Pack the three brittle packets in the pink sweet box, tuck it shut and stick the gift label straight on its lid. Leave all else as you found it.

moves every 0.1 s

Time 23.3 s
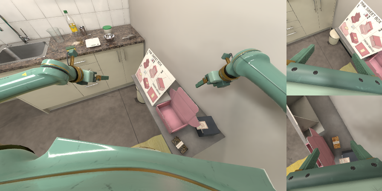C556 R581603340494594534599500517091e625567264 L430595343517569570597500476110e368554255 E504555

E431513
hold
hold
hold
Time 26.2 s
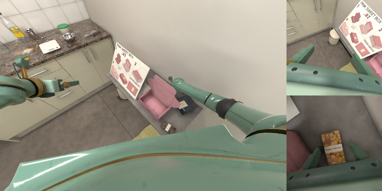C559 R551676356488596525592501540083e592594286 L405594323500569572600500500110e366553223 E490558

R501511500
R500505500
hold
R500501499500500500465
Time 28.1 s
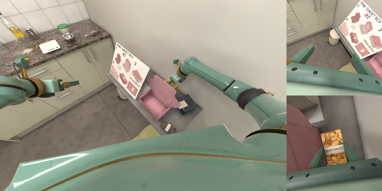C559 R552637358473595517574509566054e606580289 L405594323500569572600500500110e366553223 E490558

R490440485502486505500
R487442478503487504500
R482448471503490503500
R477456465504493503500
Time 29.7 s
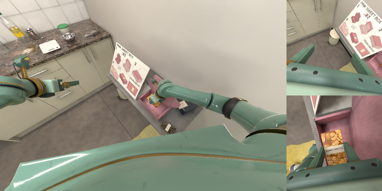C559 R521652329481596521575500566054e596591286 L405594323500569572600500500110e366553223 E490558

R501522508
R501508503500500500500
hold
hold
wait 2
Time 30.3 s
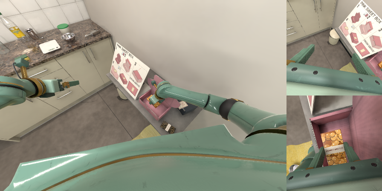C559 R521657330481596520575501566054e594593286 L405594323500569572600500500110e366553223 E490558

R500513501
R500526501
R500531500
R500530499501500499500
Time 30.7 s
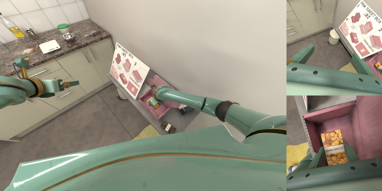C559 R521665331482596520575501566054e591595284 L405594323500569572600500500110e366553223 E490558

R501529499
R500527499
R501521500
R500514500500500501514
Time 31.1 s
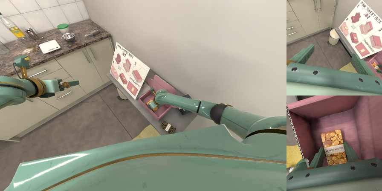C559 R521677331482596521575499566054e587598283 L405594323500569572600500500110e366553223 E490558

R500507500
hold
hold
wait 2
R502486500505500496500
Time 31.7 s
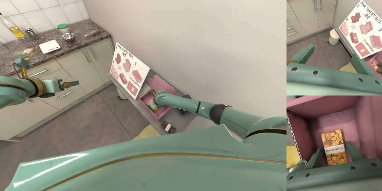C559 R521678331482596521575500566068e587599282 L405594323500569572600500500110e366553223 E490558

R505470499509499493500
R510459494513497491500
R515455486515495491503
R520458476514493494500
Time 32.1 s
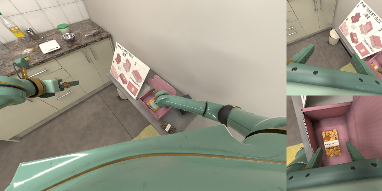C559 R525661328491593537571480567071e595597280 L405594323500569572600500500110e366553223 E490558

R523466467511491498505
R525478459507489503500
R525489454504489508505
R523500453501490512500
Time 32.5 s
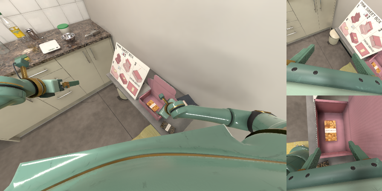C559 R534650312482587546562474574081e613588270 L405594323500569572600500500110e366553223 E490558

R521507454499491515503
R519514457497493517500
R516518461497495518500
R512520469497497516500
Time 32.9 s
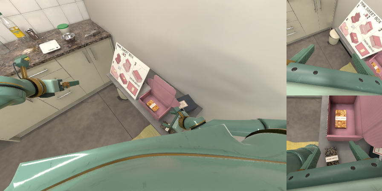C559 R542655295458581541559490580084e627576258 L405594323500569572600500500110e366553223 E490558

R509520477497498512500
R505513488497499507500
Re502496502
R500502499
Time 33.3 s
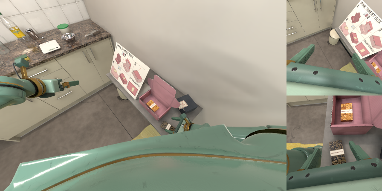C559 R545660289448577538559500581084e629574255 L405594323500569572600500500110e366553223 E490558

hold
hold
R503515498500500500494
R504529497500501500489
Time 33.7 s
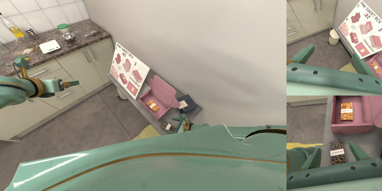C559 R545660288448577538559500581083e628575254 L405594323500569572600500500110e366553223 E490558

R504534497
R503531498500501500500
R502525499
R501519499
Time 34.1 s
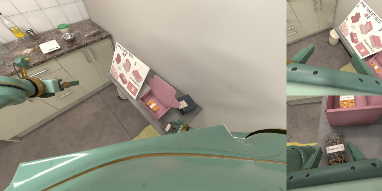C559 R546674287448577538560500580073e624583250 L405594323500569572600500500110e366553223 E490558

R501510500
R501504500
hold
R500501499500500500476
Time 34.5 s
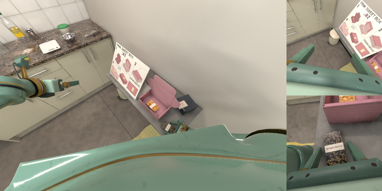C559 R546677287448577538560500580073e623585249 L405594323500569572600500500110e366553223 E490558

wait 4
R500501500500500500494
hold
hold
R500484501500501500500
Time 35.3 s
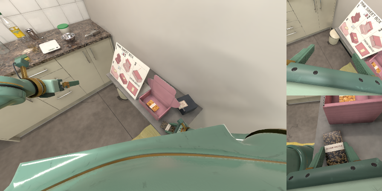C559 R546677287448577538560500580054e623585249 L405594323500569572600500500110e366553223 E490558

R499467503501502499500
R495454511501503499500
R489451520502506499500
R478461531502509500500e497498519
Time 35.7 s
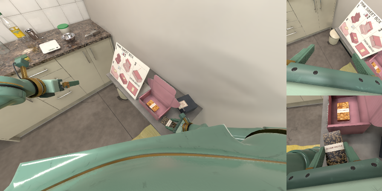C559 R544659292452577542564498577054e628576254 L405594323500569572600500500110e366553223 E490558

R468476541502510501500
R462489548501509502500
R462498549501508502500
R464502551500506502500
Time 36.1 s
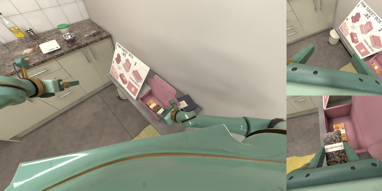C559 R531653308456576549573498569054e618587263 L405594323500569572600500500110e366553223 E490558

R470503551499503502500
R482505546498502500500
R494506536e485498526
R500504520499500499500e494495516
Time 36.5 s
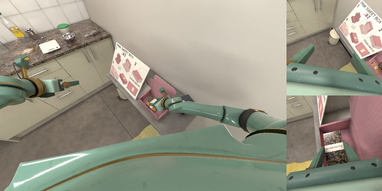C559 R521655328458576549576500565054e607591275 L405594323500569572600500500110e366553223 E490558

hold
R501501500
hold
R500504499
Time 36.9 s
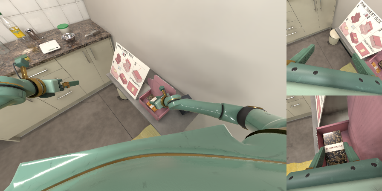C559 R521655332458577549576500565054e606591276 L405594323500569572600500500110e366553223 E490558

R500515499
R500528498
R500534499
R500532499
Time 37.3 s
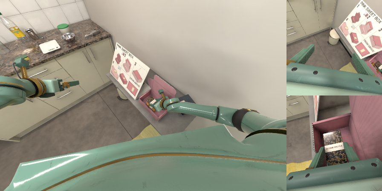C559 R521663331458577549576500565054e603594275 L405594323500569572600500500110e366553223 E490558

R500526499
R501519499501500500514
R500510499
R501504499
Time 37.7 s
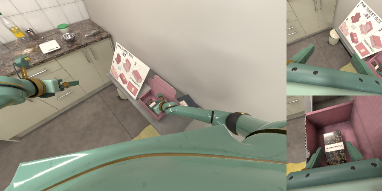C559 R521673331458576549576500565068e599598273 L405594323500569572600500500110e366553223 E490558

hold
hold
hold
R500487501501501497500 L503502499497493491500
R499471502503502494500 L506504498494485482500
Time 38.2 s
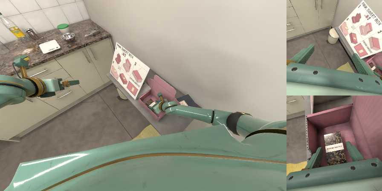C559 R521669331460577551576497565068e600597273 L406594323501571570599492507110e366553223 E490558

R498459502504502490500e505493507 L510505498491479475500
R496454501505502488500e501494509 L513507498489476473500
R496449501505502489500e499495510 L516507497488473472500
R496446500504502492500e499495510 L518507496488472473491
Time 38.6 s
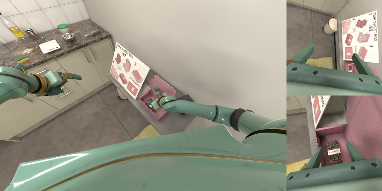C559 R520649332473578556576481562068e601595275 L411597322507580560579459545110e367558228 E490558

R497445497501500498500e504491510 L519506495487471474500
R497444495499498503500e509486511 L520506495487471475485
R499444495496497508500e516480511 L520506495487471475500
R501444496494497512500e520474511 L520507495487471475492
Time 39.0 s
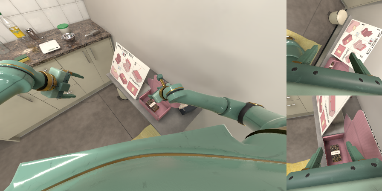C559 R519625330467578553576488564068e605590279 L420599320515586549534449579085e370562234 E490558

R503445498494498512500e521471511 L521507495487470475500
R504446500495499510500 L521506495486470476500
R504450502 L519506496486473479500
R504457504499500501500 L517506497487477482500
